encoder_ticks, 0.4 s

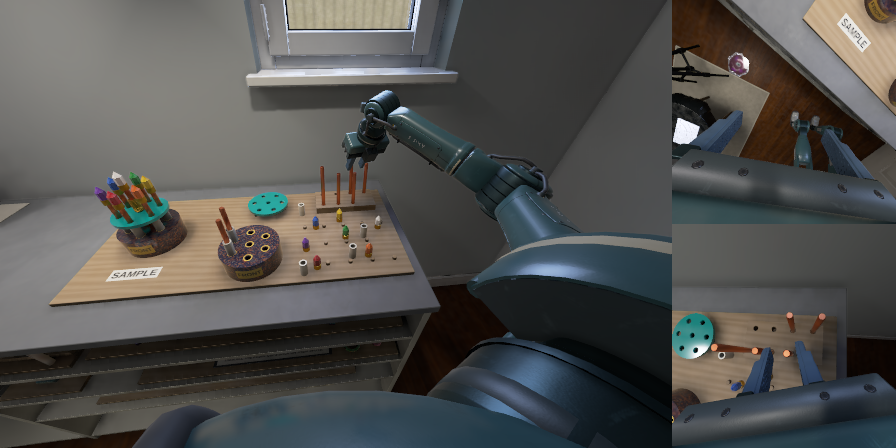R joints 69 56 -52 78 -120 78 25, 622 -432 175, 52 -8 -85, -16 -99 -1, 32. L joints -33 130 38 86 123 -90 21, 467 368 296, 0 0 -100, 0 -100 0, 110. Torso joints 403. Base. Head -32 40. Camera 102 -45 490, 65 -40 -65, -52 -85 0
2830,2680,1458,2934,687,2932,2331,32,1667,3532,2484,3028,3445,1026,2282,110,403,0,0,2048,1688,2507

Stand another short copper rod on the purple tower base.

2832,2675,1456,2923,682,2928,2328,32,1667,3533,2484,3028,3446,1026,2282,110,403,0,0,2048,1689,2507
